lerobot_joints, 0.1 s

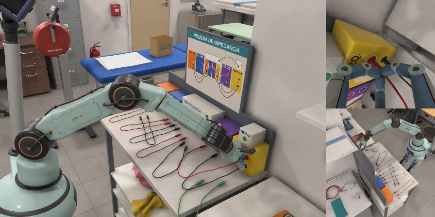R joints 31 47 69 -119 -30 -79, 692 -308 944, 69 5 -72, -72 -3 -69, 2, tips 0 -8 129, 8 5 132, -9 4 133. Torso joints 258. Camera -59 -963 1677, 44 77 -47, 87 -49 1
{"j1.pos": 30.6, "j2.pos": 47.3, "j3.pos": 69.3, "j4.pos": -119.2, "j5.pos": -30.5, "j6.pos": -78.7, "grip.pos": 2, "thumb_x.pos": 0.0, "thumb_y.pos": -7.9, "thumb_z.pos": 129.4, "index_x.pos": 8.5, "index_y.pos": 4.7, "index_z.pos": 132.4, "middle_x.pos": -8.8, "middle_y.pos": 4.3, "middle_z.pos": 132.6, "t1.pos": 257.8}

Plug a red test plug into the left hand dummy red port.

{"j1.pos": 30.1, "j2.pos": 48.5, "j3.pos": 66.7, "j4.pos": -121.1, "j5.pos": -30.7, "j6.pos": -76.2, "grip.pos": 0, "thumb_x.pos": 0.0, "thumb_y.pos": -8.5, "thumb_z.pos": 130.2, "index_x.pos": 1.9, "index_y.pos": 1.4, "index_z.pos": 128.3, "middle_x.pos": -1.9, "middle_y.pos": 1.0, "middle_z.pos": 128.2, "t1.pos": 257.8}
